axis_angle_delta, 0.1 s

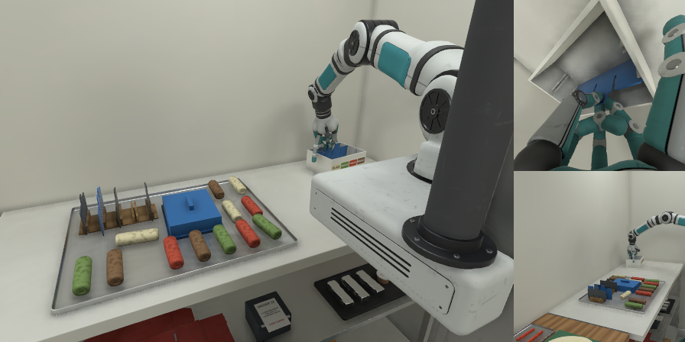R 772 -296 964, 11 -35 -93, 99 12 7, 1, tips 0 -6 146, 111 -36 130, 7 8 147, -5 8 147, 20 6 93. Base. Camera -229 492 1375, 84 -38 -39, -42 -91 0

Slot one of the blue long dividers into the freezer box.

position: 0.0 0.0 -0.7; rotation: -0.16 -0.98 0.10 0.1; gripper: 0.0; thumb: 0.0 1.2 -0.7; index: 0.0 0.0 0.0; middle: -0.7 -0.7 -0.5; ring: 0.9 -1.0 -0.8; little: 0.0 0.0 0.0
base: 0.0 0.0 0.0
